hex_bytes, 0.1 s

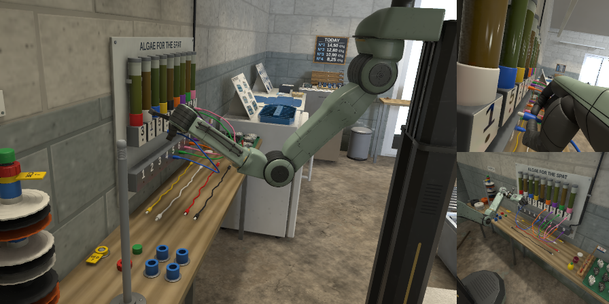R -187 370 1312, -35 78 52, 28 -45 85, 2, tips 23 39 128, 25 67 131, 8 54 75, -14 52 67. Camera 1400, 2 31 95, 100 -5 0

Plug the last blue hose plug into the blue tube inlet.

8378018228088097F2FFF800800800800800800800800800800800800
